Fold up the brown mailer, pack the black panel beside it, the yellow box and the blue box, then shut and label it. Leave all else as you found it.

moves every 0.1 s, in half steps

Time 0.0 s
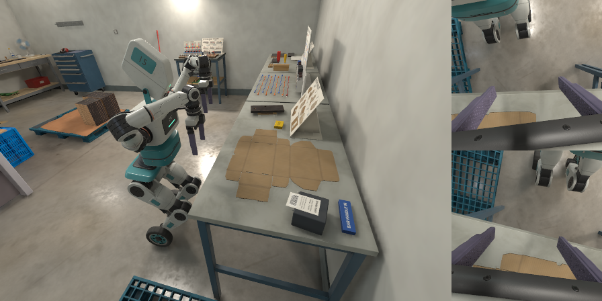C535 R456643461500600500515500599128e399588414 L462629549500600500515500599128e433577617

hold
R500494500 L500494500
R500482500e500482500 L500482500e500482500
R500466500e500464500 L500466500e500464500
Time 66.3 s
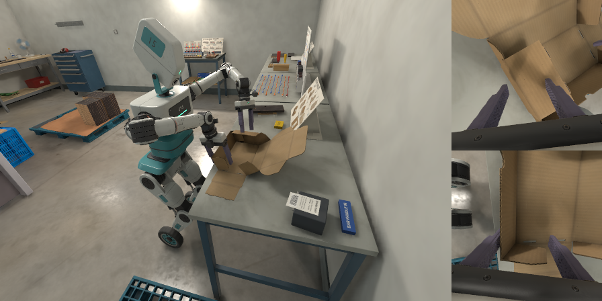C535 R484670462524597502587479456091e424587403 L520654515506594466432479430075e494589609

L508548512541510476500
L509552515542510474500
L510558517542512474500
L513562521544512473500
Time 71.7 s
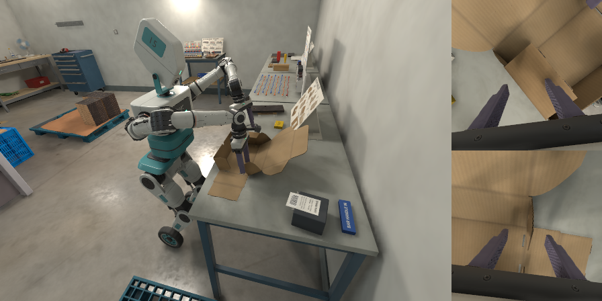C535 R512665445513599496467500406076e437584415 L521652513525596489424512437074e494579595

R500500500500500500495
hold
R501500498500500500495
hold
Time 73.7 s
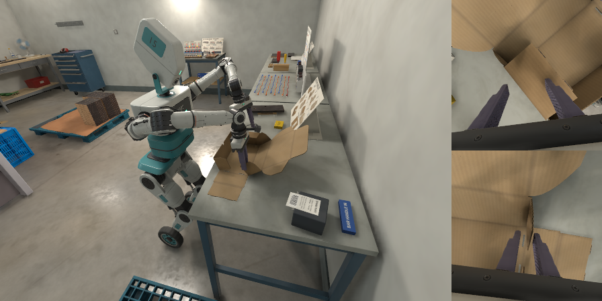C535 R512665445513599496467500406026e437584415 L521652513525596489424512437074e494579595

R500502500500500500495
hold
R500500500500500500495
hold
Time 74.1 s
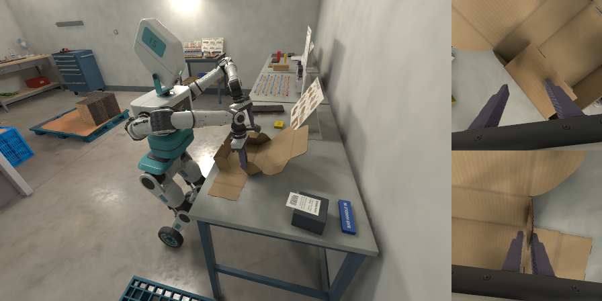C535 R512666445513599496467500406016e437584415 L521652513525596489424512437074e494579595

R500500500500500500495
hold
R500500500500500500497
hold
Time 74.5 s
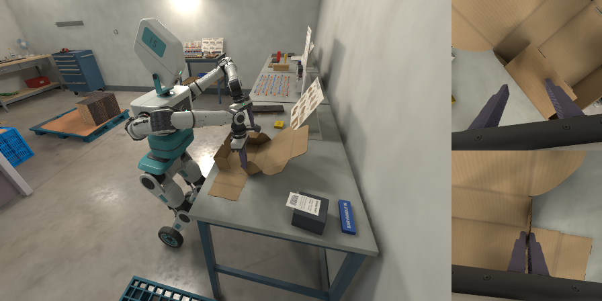C535 R512666445513599496467500406005e437584415 L521652513525596489424512437074e494579595

R500500500500500500497 L499502502
L499496502503500499500
R501500498 L499488502
L498480499503502499500
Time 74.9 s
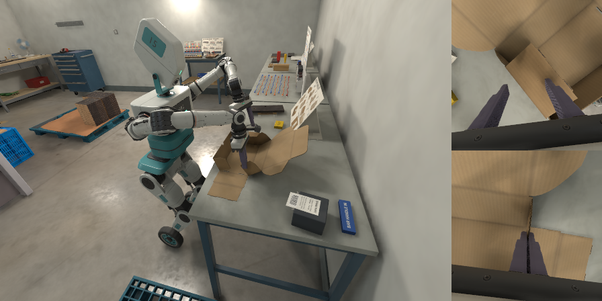C535 R512666445513599496467500406002e437584415 L521650513526596490424514437074e494579594

L498470499
R500500500500500500504 L501458498
L501448498
L496450494500502500500
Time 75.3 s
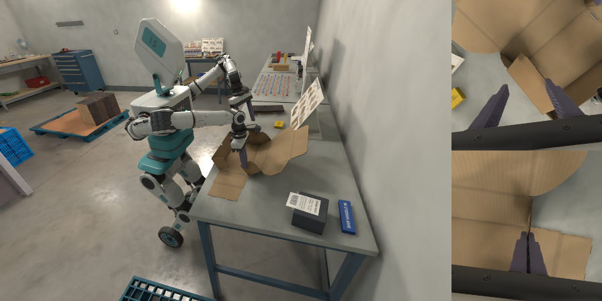C535 R512666445513599495467500406002e437584415 L521640513526596490423514438074e492576594

L494456489500506500500
L492472483501518503500
L491486481502532505500e501500494
L491494481502536505500
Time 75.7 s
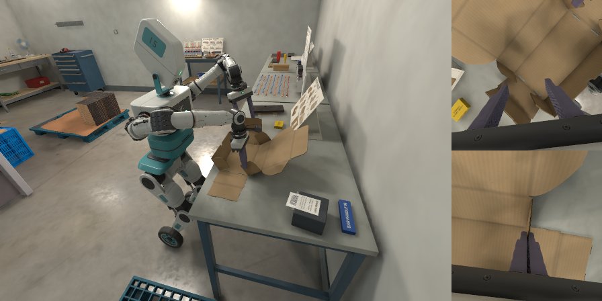C535 R512666445513599495467500406002e437584415 L519635509521597487413513452074e492574592

L487496479500536504500
L484496476500536504500
L484496476501536507500
L486496477501536507500
